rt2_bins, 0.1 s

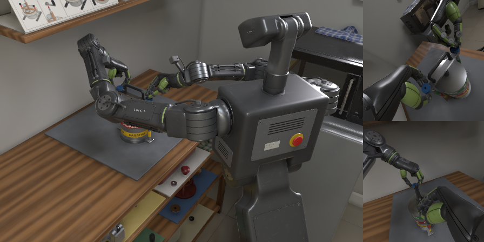R 434 243 234, 2 72 -70, 100 -2 1, 0, tips 16 41 124, 24 50 125, 6 48 123, -10 42 61, -21 41 55. L 566 331 216, 0 0 -100, -23 97 0, 26, tips 17 -26 124, 24 -67 125, 6 -65 124, -9 -40 61, -21 -39 55. Base. Camera -716 611 933, 76 -33 -56, -37 -93 5

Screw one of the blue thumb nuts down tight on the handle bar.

0 128 128 128 128 128 128 254 128 128 128 128 128 128 128 128 128 128 128 128 128 128 128 128 128 128 128 128 149 186 128 128 128 128 128 128 128 128 128 128 128 128 128 128 128 128 128 128
